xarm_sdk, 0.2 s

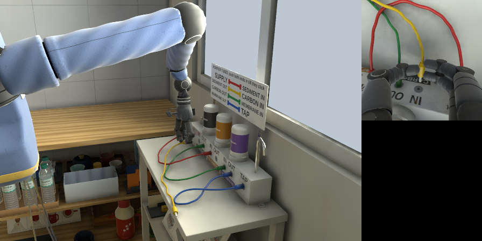R 789 15 49, -3 -15 -99, 13 98 -15, 7, tips 0 -16 158, 15 13 160, -15 14 160. Base. Camera 111 -1188 641, 45 83 -33, 88 -48 0
arm.set_servo_cartesian([788.8, 15.4, 49.2, -171.1, -0.3, 172.5])
arm.set_gripper_position(38)
arm.move_thumb(0.0, -16.0, 158.3)
arm.move_index(15.2, 12.8, 160.3)
arm.move_middle(-15.2, 13.8, 160.1)
base.move(0.0, 0.0, 0.0)

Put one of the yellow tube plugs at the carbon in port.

arm.set_servo_cartesian([790.9, 14.5, 48.3, -171.1, -0.2, 172.5])
arm.set_gripper_position(0)
arm.move_thumb(0.0, -5.5, 152.5)
arm.move_index(15.2, 3.7, 154.8)
arm.move_middle(-15.2, 3.7, 154.9)
